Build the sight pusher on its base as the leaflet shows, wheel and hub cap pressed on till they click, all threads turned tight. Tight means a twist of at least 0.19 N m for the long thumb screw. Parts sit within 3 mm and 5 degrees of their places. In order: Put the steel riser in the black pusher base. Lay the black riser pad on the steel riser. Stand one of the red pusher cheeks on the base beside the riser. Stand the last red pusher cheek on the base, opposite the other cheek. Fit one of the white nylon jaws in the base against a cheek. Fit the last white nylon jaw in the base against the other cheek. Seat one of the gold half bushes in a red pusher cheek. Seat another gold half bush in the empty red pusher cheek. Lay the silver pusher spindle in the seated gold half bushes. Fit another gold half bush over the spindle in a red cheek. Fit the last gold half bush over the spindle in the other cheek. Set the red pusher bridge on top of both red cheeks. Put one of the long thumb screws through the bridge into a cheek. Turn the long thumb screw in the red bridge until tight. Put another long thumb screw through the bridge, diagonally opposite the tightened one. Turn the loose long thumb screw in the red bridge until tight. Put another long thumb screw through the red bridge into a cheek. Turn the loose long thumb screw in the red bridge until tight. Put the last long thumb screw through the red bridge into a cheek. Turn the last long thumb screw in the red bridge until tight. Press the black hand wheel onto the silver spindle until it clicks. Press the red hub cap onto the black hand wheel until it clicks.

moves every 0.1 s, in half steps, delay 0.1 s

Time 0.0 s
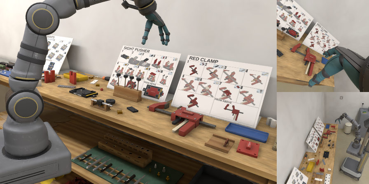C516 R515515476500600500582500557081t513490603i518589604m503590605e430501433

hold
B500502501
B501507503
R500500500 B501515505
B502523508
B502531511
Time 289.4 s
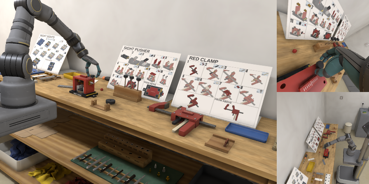C516 R439575577500600499600500490033t512518605i519562605m505564605e382490516

Rm500496500
hold
Rm500499500
hold
Ri500501500m500501500
Rt500499500
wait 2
R500498500500498500500
R502496501500494500500
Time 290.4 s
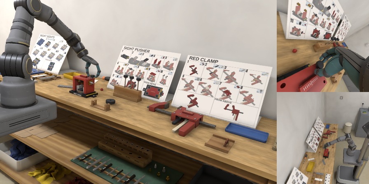C516 R439575577500600499600500490031t513517605i520561605m505561605e382490516

R502494501502486501500
R502494499501476502500
R501496498499466502500
R501498498500460500500
R501498498500456500500t498499500
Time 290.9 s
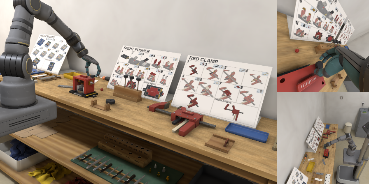C516 R439574578499600500600501503031t514518605i520561605m505561605e383489513

R501498498500456500500
R502500499500454500500t498498500
R502500501500454500500
R502500501500454500500
R502498501500456500500
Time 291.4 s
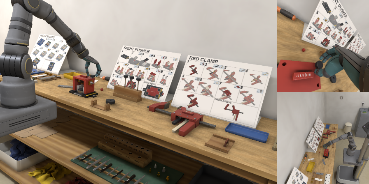C516 R439574577500600499593501537032t513517604i520561605m505561605e384486506

R501500498500456500500
R502500499502456501500t501500500
R500500500501454502500
R502498501499456502500
R502498501500454500500
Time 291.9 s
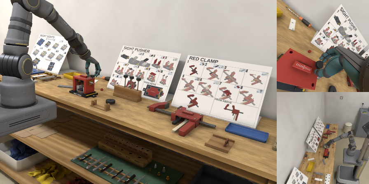C516 R439574577500600499575501566032t513516604i520561605m505561605e386485502

R502500499500454500500
R502500499500454500500
R502500499500454500500
R500500500500454500500
R499500502500454500500
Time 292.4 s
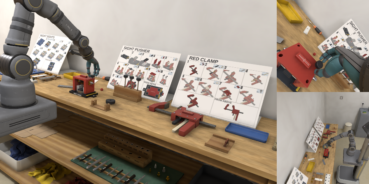C516 R439574577500600499548501588032t513516604i520561605m505561605e391485499

R501500502502458501500
R501500502502464501500
R502502501502474501500
R502504501500484500500
hold
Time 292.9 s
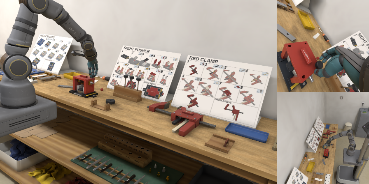C516 R439574578500600500520500598032t513516604i520561605m505561605e395486499

hold
hold
Rt500503500i500498500m500497500
Rt500505500i500495500m500495500
Rm500495500
Rt500504500i500495500m500495500
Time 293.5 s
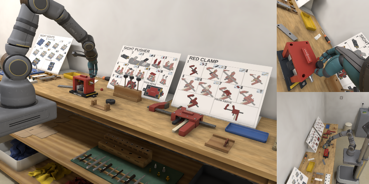C516 R439575578500600499517501598028t513519604i520559605m505559605e396486499

Rt500504500i500495500m500495500
Rt499504500i500495500m500495500
Rt499499500i500497500m500499500
R501500498t501510497i499496498m500495497
Rt502521493i498491497m499490495
Rt503529488i498487495m499486493
Rt503527489
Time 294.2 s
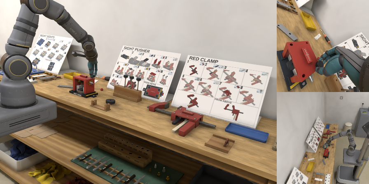C516 R439575577500600499517501599017t513524604i520554605m505554605e396486499

Rt503527489i498485495m500486494
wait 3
R500498500500510500500
R500498500500522500500
R500498500500530500500
R500498500500532500500
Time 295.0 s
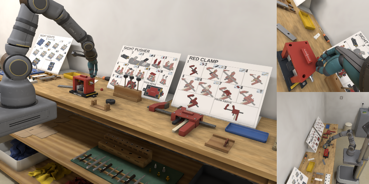C516 R439575577500600499523501597016t512525604i521553605m505553605e395486499

R500500500500532500500
R502500499500532500500t507527488
R502500499500532500500
R502498499500532500500
R502498499500522500500
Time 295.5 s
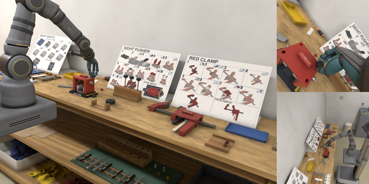C516 R439575577500600499545500589015t509525604i522552605m506554605e391485499

Rt511527489i496487495m499484493
hold
hold
R502500499500512500500t512527488m498484492
R502500499499524502500
